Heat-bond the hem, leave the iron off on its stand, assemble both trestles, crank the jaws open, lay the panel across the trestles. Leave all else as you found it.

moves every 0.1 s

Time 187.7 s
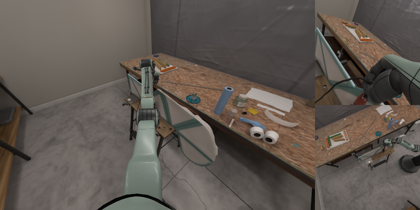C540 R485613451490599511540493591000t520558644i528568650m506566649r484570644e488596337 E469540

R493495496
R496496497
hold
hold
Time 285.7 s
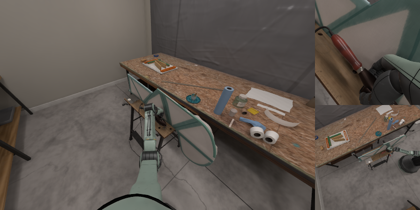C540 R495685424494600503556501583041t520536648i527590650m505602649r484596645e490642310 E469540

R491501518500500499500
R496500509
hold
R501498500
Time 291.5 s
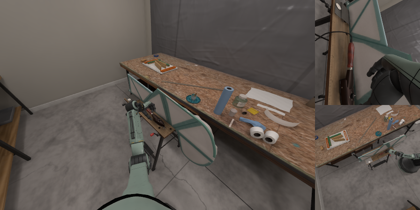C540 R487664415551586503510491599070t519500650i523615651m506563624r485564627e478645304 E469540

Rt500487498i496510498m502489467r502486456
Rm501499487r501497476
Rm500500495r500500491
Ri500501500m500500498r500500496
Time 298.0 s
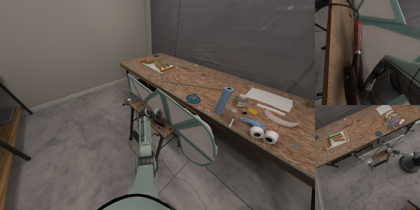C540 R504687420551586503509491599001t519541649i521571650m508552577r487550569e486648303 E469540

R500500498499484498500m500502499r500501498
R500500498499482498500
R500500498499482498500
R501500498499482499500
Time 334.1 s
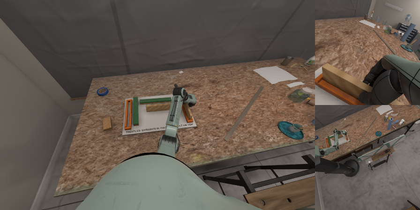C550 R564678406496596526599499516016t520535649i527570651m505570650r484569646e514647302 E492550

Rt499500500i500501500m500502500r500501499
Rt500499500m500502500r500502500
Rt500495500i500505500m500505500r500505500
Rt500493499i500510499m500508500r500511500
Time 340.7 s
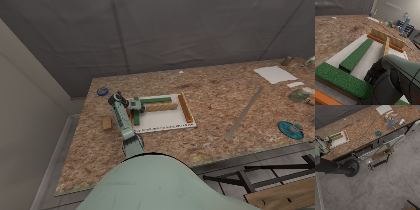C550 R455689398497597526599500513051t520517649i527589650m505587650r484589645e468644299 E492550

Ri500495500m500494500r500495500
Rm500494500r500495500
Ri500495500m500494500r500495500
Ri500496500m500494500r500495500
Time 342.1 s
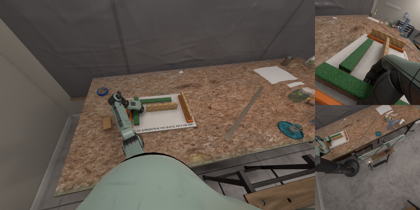C550 R455689398497597526599500514038t520519649i527577650m505576650r484576645e468644299 E492550

hold
hold
R500489500
R501477500
R501465500
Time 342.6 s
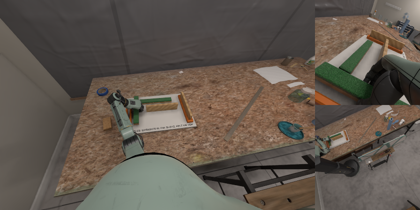C550 R455684397497597526599500514038t520519649i527577650m505576650r484576645e468644300 E492550

R503460500
R512460501
R524466502
R538478503
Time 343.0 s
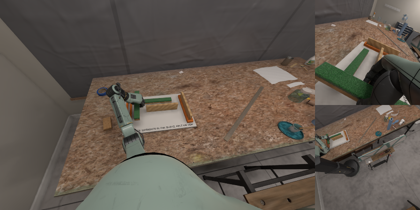C550 R461668398496597526599500514038t520519649i527577650m505576650r484576645e469642302 E492550

R548489504
R552497504
R552499504
R551500504
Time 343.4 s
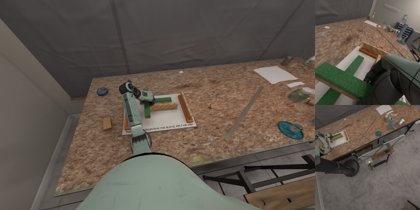C550 R482665400496597525599500514038t520519649i527577650m505576650r484576645e479646302 E492550

R551499504
R552499504
R553500504
R552500503
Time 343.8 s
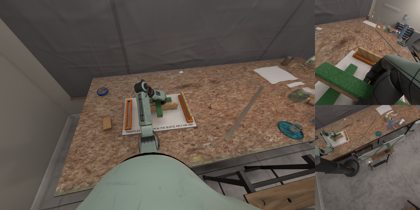C550 R505665402496597525599500514038t520519649i527577650m505576650r484576645e489648302 E492550

R551499503
R552499504
R552499504
R551499504
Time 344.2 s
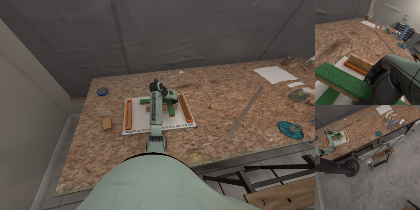C550 R528665403496597525599501514038t520519649i527577650m505576650r484576645e499647303 E492550

R551499504t499518497i500491497r500498500
R551499503
R551499503
R548499504
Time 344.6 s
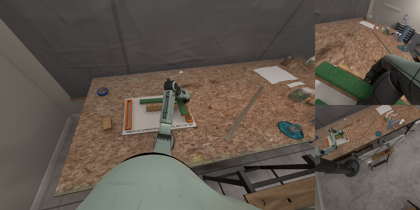C550 R551665405496597525599501514038t520519649i527577650m505576650r484576646e509645305 E492550

R543499504
R529499502
R515499501
R505500500
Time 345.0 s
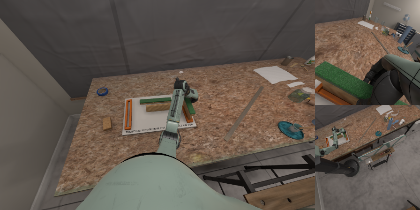C550 R565665406496597525599501514038t520519649i527577650m505576650r484576646e516643306 E492550

hold
hold
R500504500500501499500t499518497i500492498r500497499
R500508499499500499500
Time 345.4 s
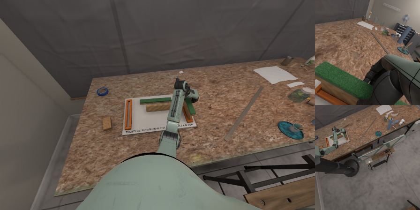C550 R565666406497597526599500513038t520519649i527577650m505576650r484576646e516643306 E492550

R499511499
R499511500
R499511500
R500510500
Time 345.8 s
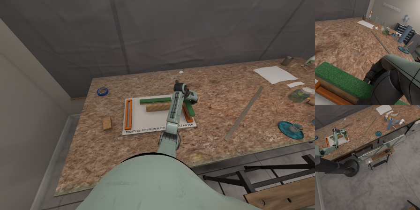C550 R565671406497597525599499514038t520519649i528577650m505576651r484576646e515644305 E492550

R500509500
R500507500
hold
hold
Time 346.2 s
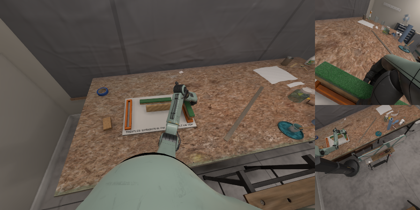C550 R565674406497597525599499514038t520519649i528577650m505576650r484576646e515645304 E492550

hold
R500502500t499514498i500494498m500495498
Rt500505500i500498500m500498500r500499500
Rt500499500i500501500m500501500r500501500
hold
Ri500501500m500501500r500501500
Rt500499500i500501500m500501500r500502500
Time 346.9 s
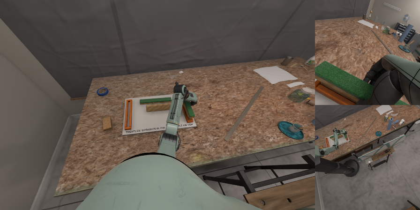C550 R565674406497597525599499514042t520517649i528578650m505577651r484577646e515645304 E492550

Rt500497500i500503500m500503500r500504500
Rt500495500i500509500m500508500r500508500
Rt499494500i500514500m500514499r500512500
Rt499494500i500515500m500516499r500516500
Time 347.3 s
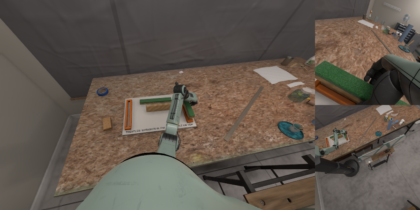C550 R565674406497597525599499514059t520511649i528590650m505589650r484588646e515645304 E492550

Rt500493500i499513500m500515500r500514500
Ri499509500m500510500r500511500
Rt500498500
Ri500502500
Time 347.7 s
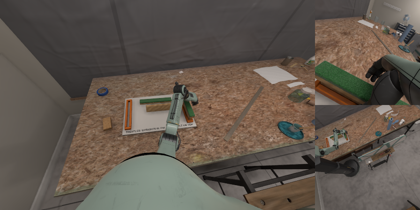C550 R565674406497597525599499514075t520507649i527601650m505602650r484602646e515645304 E492550

Rt500502500
Rt500503500
Rt500503500
Rt500503500
hold
R500498500
R500489500
R499478500t500501500i500499500m500499500
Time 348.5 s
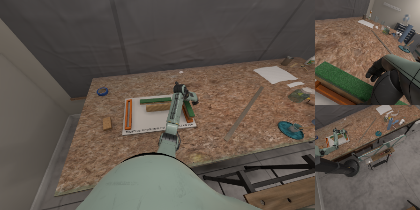C550 R565672406497597525599499514072t520510649i527601650m505602650r484602646e515644304 E492550

R494471499501496498500t500503500i500498500
R488470498501491497500t500507500i500496500m500498500r500498500
R482476497501487496500t500502500i500498500m500498500
R479482497501484494500t500503500i500498500m500498500r500497500
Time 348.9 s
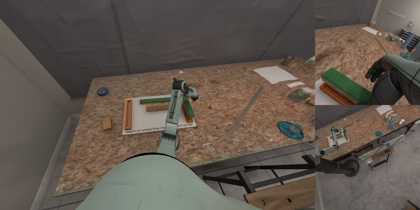C550 R560660406498596526597495525065t520515649i527598650m505600650r484600646e514645304 E492550

R477486497501483494500t499500500r500499500
R476486497501483494500t500502500r500497500
R476488497500483493500t500507500i500496500m500498500
R477489497499483493500t500502500i500497500m500497500r500497500
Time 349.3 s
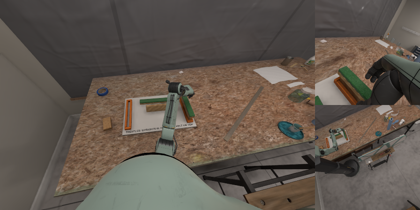C550 R550654404502596527586485549061t520517649i527597650m505598650r484597646e510650298 E492550

R477491497499483494500t500501500m500499500r500498500
R477493497498483494500t500505499i500496499m500497499r500497500
R478495497498483493500t500501500i500498500m500497500
R478496498498484493500t500502500m500499500r500497500
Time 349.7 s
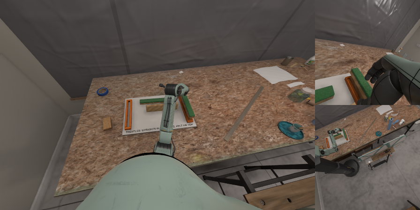C550 R540651403505597525568478570053t520521648i527592649m505595649r484594646e507652295 E492550

R477499498496484493500t500506499i500496500m500498500
R477501498495484493500t500502500i500497500m500497500r500497499
R477502498495484494500i500499500m500499500
R478504498495484494500t500503500i500498500m500498500
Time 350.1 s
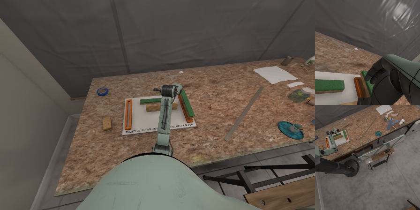C550 R530651402510597521546477586049t520523648i527590650m505592650r484591645e505653293 E492550

R478506498495484493500t500499500i501500500
R478508498494484493500t500501500i500499500m500499500
R478509498493484494500t499498500i500501500m500498500
R478510498492485494500
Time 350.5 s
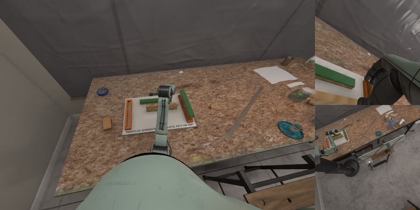C550 R521654401516597515521481596047t520524648i527589650m505591650r484591645e503654292 E492550

R479511498492485494500
R479512498491485495500t500499500
R480512499491486495500
R482511499492488496500
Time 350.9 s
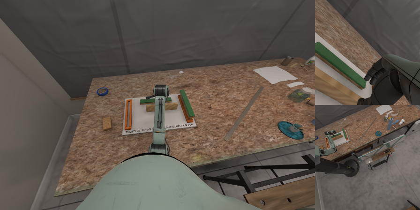C550 R512659399523597507498494600048t519523648i527590650m505590650r484591645e501653294 E492550

R487508499494491497500
R492504499497495498500
R497501500499498499500
hold
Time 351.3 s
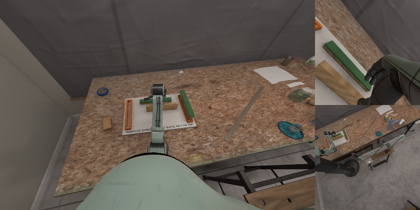C550 R508662399526596503489500599048t519523648i527590650m505590650r484591645e499652296 E492550

R500500500
hold
R500501500
R500507500
R500516500
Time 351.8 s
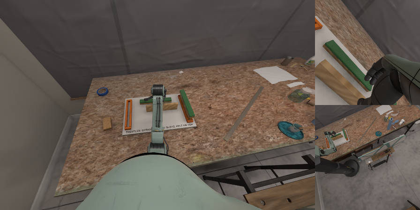C550 R508664399526596503489500599048t519523648i527590650m505590650r484591645e499652295 E492550

R500524501
R499529501
R499527501
R500522500500499500500
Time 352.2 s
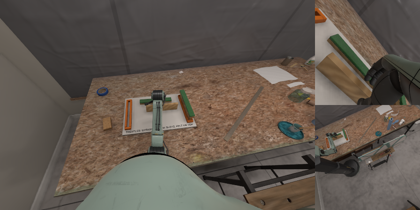C550 R508675399526596503488500599048t519523648i527590650m505590650r484591645e499655291 E492550

R500515500
R500510500
R500505500
hold
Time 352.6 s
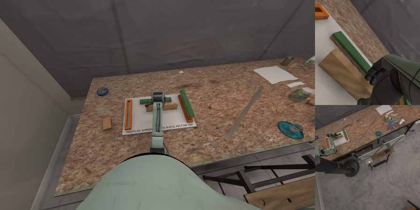C550 R508679399526596503488500599048t519523648i527590650m505590650r484591645e499656289 E492550

hold
Rt500501500i500499500m500499500r500499500
Rt500504500i500495500m500495500r500496500
hold
Rt500504500i500495500m500495500r500496500
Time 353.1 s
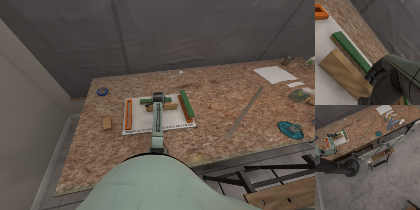C550 R508679399526596503488500599040t519526648i527585650m505585650r484587645e499656289 E492550

Rt500503500i500496500m500495500r500496500
Rt500503500i500496500m500495500r500496500
Rt500503500i500496500m500495500r500496500
Rt500504500i500496500m500495500r500496500
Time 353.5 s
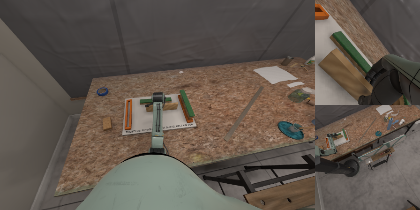C550 R508679399526596503488500599031t520529648i527580650m506579650r484582645e499656289 E492550

Rt500504500i500496500m500495500r500496501
Rt500504500i500495500m500495500r500496501
Rt500504500i500495500m500495500r500495500
Rt500504500i500495500m500495500r500494500
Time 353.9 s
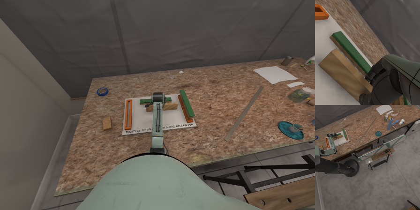C550 R508679399526596503488500599020t520534649i527574650m506573650r484576646e499656289 E492550

Rt500504500i500495500m500495500r500494500
Rt500504500i500495500m500495500r500495500
Rt500499500i500495500m499500500r500494500
Rt500501500i500499500m500499500r500494500
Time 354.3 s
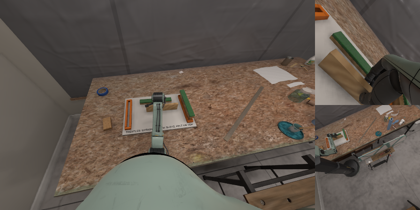C550 R508679400526596503488500599016t520535649i527570650m505570650r484569646e499656289 E492550

Rt500508498i500498499m500498499r500494500
Rt501515496i500495498m500496498r500498499
Rt501518495i500493497m500495498r500496499
Rr501496498
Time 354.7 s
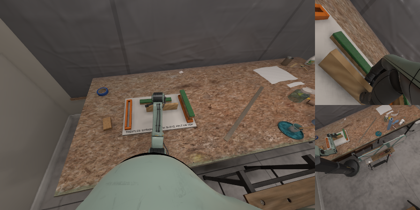C550 R508679399526596503488500599013t520536649i527569649m505569650r483568646e499656289 E492550

hold
hold
R500489500i500493498r500497499
R498479499500500501500
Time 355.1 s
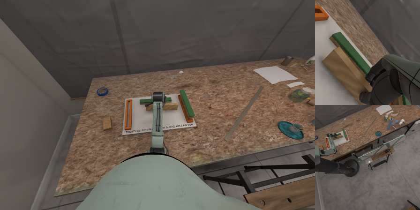C550 R508676399526597503488500599013t521537649i528570650m505569650r484567646e499656289 E492550

R490476498500494500500
R481480496500488500500i499491497
R475486495500485500500
R472493495500483500500
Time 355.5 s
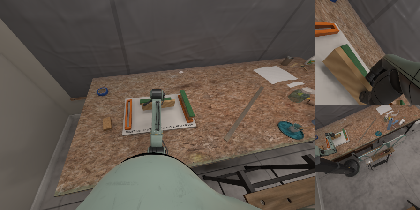C550 R499669398525596508470500595013t521538648i527570650m505569650r484566646e499655291 E492550

R472497494500482500500
R472497494500482500500
R472497494499482500500
R472497494499482501500
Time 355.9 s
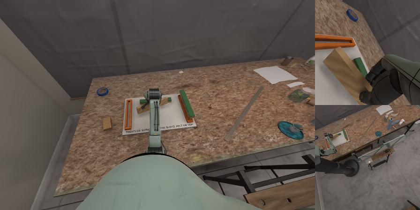C550 R486668395522596514445500583013t521538648i527570650m505569650r484566646e497655290 E492550

R472497494500482501500
R473496494500482501500t498515496i500490497
R473496494500483500500
R472496494500483500500
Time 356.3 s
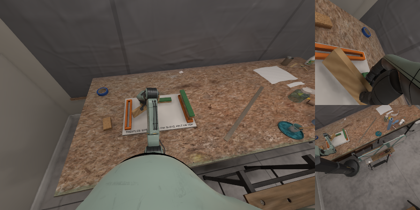C550 R474667393518596520424500565013t520537649i527570650m505569650r483566646e495654291 E492550

R472496495500482501500
R473497495499482501500
R473497494499482500500
R473496494500483500500
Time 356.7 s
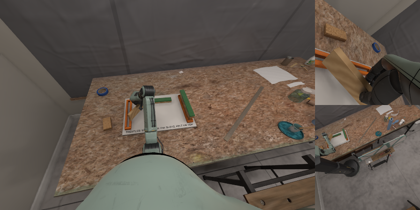C550 R461666391511596524409500542013t520537649i527570650m505569650r483566646e493653295 E492550

R473496495500483500500
R472497495500482501500
R472496495500482501500
R473497494499482500500
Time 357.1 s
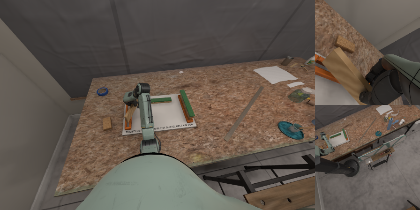C550 R449665389504596526401500516013t520537649i527570650m505569650r483566646e490650299 E492550

R473497494499482500500
R473497495500483500500
R476502496500485501500
R481508496500488501500
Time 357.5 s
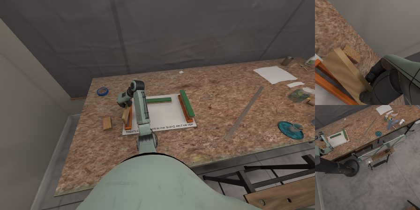C550 R437665387498597526400500492013t520537649i527570650m505569650r483566646e486646303 E492550

R489511497500492500500
R497511499
R500507500
hold
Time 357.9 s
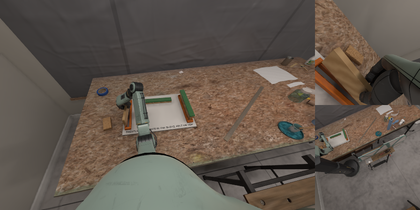C550 R435669386497597526401500487013t520537649i527570650m505569650r483566646e485646303 E492550

hold
Rt497515495
hold
R501501499500498499500
R501503499500495498500
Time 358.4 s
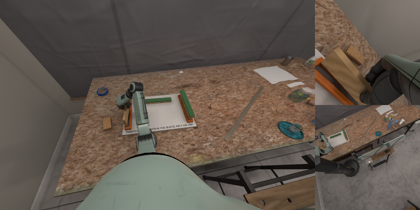C550 R436670386497597526401501485013t520537649i527570650m505569650r483567646e485646303 E492550

R501506500501494498500
R501508500501495498500
R501510499
R500511499500499499500
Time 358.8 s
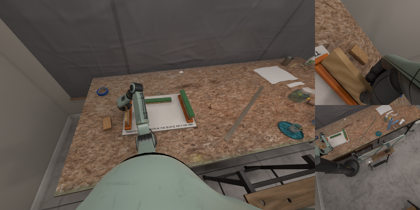C550 R436674386498596526402504479013t520537649i527570650m505569650r483567646e484645304 E492550

R500512499
R500511500
R501510499
R501508499
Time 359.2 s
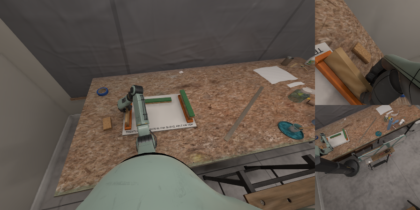C550 R436679386498597526402504479013t519537648i527570650m505568650r483566646e485646303 E492550

R500504500
R500501500
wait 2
R500501500t500508498i500495498m500498499r500499500
Rt501500500i500499500m500499500r500499500
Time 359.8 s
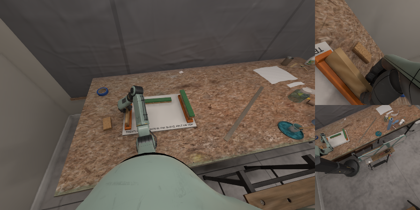C550 R436679386498596527402504479013t519537648i527570650m505568650r483566646e485647302 E492550

Rt500499500i500501500m500501500r500501500
Ri500501500
Rt499500500i500501500m500502500r500502500
Rt500499500i500502500r500502500
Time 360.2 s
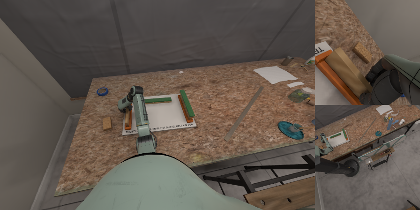C550 R436680386498596526402504479017t519535649i527572650m505570650r483568646e485647302 E492550

Rt500496500i500506500m500505500r500505500
Rt500492500i500510500m500511500r500510500
Rt501491500i500511500m500513500r500513500
Rt501492500i500510500m500512500r501510500
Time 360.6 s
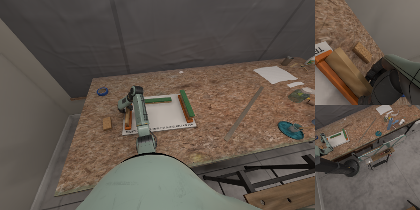C550 R436680386498596526402504479037t519526649i527583650m505582650r483580646e485647302 E492550

Rr500510500
Rt500499500
Rt500501500
hold
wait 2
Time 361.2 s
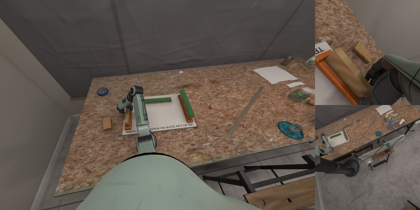C550 R436680386498596526402504479043t520524649i527587650m505587650r483588646e485647302 E492550

R500489500
R501478500i500501500m500501500r500501500
R504470500500503501500
R509467498500507502500t500499500
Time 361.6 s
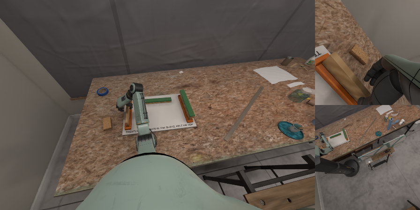C550 R437671386498596526402503480044t520525649i527588650m505588650r483588646e485646304 E492550

R515469497501512503500t500498500i500502500m500502500r500502500
R519473497501516504500t500499500i500501500m500501500r500501500
R521475498500517504500t500497500i500503500m500503500r500503500
R522477499500517504500t500499500i500501500m500501500r500501500
